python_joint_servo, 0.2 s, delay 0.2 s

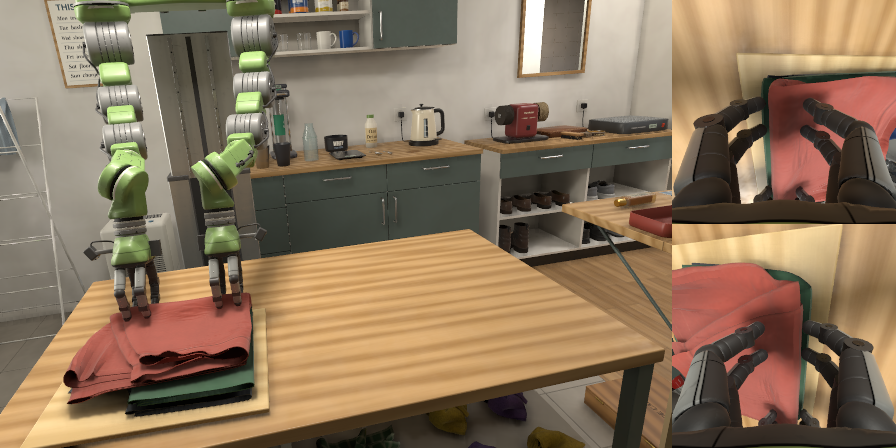R joints -9 18 29 41 151 88 -13, 641 -119 73, 25 -1 -97, -97 5 -25, 42, tips 18 -29 147, 18 29 147, -18 29 147, -18 -29 146. L joints -15 28 14 45 151 88 -13, 646 55 71, 24 -1 -97, 97 -5 24, 41, tips 18 28 146, 18 -29 146, -18 -29 146, -18 29 146. Torso joints 830. Base. Camera 1517 118 488, -93 18 -31, 21 97 -7
right.servo_j([-0.164, 0.314, 0.498, 0.721, 2.637, 1.530, -0.222])
right.gripper.move(0.042)
right.move_thumb(0.018, -0.029, 0.147)
right.move_index(0.018, 0.029, 0.147)
right.move_middle(-0.018, 0.029, 0.147)
right.move_ring(-0.018, -0.029, 0.146)
left.servo_j([-0.269, 0.483, 0.252, 0.793, 2.641, 1.529, -0.223])
left.gripper.move(0.041)
left.move_thumb(0.018, 0.028, 0.146)
left.move_index(0.018, -0.029, 0.146)
left.move_middle(-0.018, -0.029, 0.146)
left.move_ring(-0.018, 0.029, 0.146)
torso.move(0.830)
base.move(0.000, 0.000, 0.000)

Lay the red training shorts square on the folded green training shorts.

right.servo_j([-0.164, 0.316, 0.509, 0.711, 2.628, 1.575, -0.242])
right.gripper.move(0.041)
right.move_ring(-0.018, -0.028, 0.146)
left.servo_j([-0.269, 0.489, 0.260, 0.782, 2.632, 1.574, -0.245])
left.gripper.move(0.040)
left.move_thumb(0.018, 0.029, 0.146)
left.move_index(0.018, -0.028, 0.146)
left.move_middle(-0.018, -0.028, 0.146)
